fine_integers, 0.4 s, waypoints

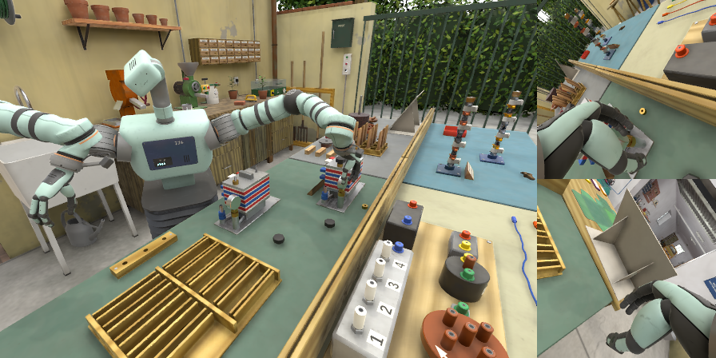R 495 -262 206, -5 -14 -99, 77 -64 5, 38, tips 12 14 104, 20 64 105, 5 65 105. L 525 545 159, 1 -15 -99, 36 -92 15, 36, tips 13 -15 104, 20 -64 105, 5 -64 105. Base. Camera 1145 48 537, -85 30 -44, 34 94 -3
49487,-26153,20648,27492,12885,-1647,3783,1211,1396,10430,1973,6427,10549,536,6451,10512,52497,54487,15936,29372,5537,-339,3627,1262,-1480,10419,2008,-6373,10512,544,-6360,10488,0,0,0

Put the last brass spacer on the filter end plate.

49470,-26125,20657,27498,12885,-1652,3772,1224,1400,10432,2021,6488,10546,492,6389,10513,50248,63649,12347,27837,10975,1997,3631,1277,-1466,10419,2006,-6329,10552,546,-6331,10459,8,-20,-2
